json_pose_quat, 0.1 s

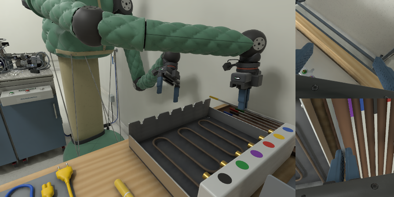R 976 136 84, 13 -2 -99, 14 99 0, 5. L 694 61 55, 42 -53 -74, 12 84 -53, 110. Camera 1136 -481 326, -67 63 -38, 68 73 2
{"right": {"position": [0.976, 0.136, 0.084], "rotation": [0.065, 0.072, 0.995, -0.003], "gripper": 0.005}, "left": {"position": [0.694, 0.061, 0.055], "rotation": [0.227, -0.005, 0.931, -0.285], "gripper": 0.110}}

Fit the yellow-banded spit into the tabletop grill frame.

{"right": {"position": [0.956, 0.131, 0.114], "rotation": [0.063, 0.073, 0.995, 0.020], "gripper": 0.000}, "left": {"rotation": [0.226, -0.005, 0.932, -0.284]}}
